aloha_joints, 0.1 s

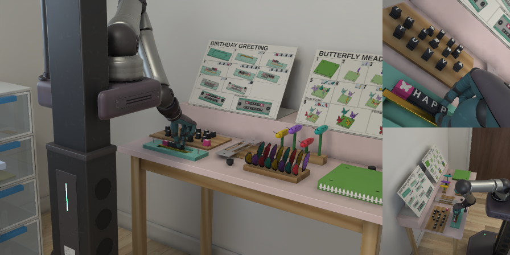R joints -36 74 -26 131 -2 -58 39, 402 30 31, 6 1 -100, 100 -2 6, 2, tips 16 34 124, 16 58 126, 7 45 63, -10 43 56, -22 41 51. Torso joints 770. Base. Camera -1005 -1055 589, 77 57 -27, 60 -80 2
[-0.635, 1.291, -0.454, 2.288, -0.037, -1.016, 0.686, 0.03, 0.016, 0.034, 0.124, 0.016, 0.058, 0.126, 0.007, 0.045, 0.063, -0.010, 0.043, 0.056, -0.022, 0.041, 0.051, 0.770, 0.000, 0.000, 0.000]

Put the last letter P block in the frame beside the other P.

[-0.621, 1.262, -0.458, 2.269, -0.092, -0.936, 0.697, 0.00, 0.017, 0.045, 0.121, 0.018, 0.047, 0.122, 0.007, 0.045, 0.063, -0.010, 0.043, 0.056, -0.021, 0.040, 0.052, 0.770, 0.000, 0.000, 0.000]
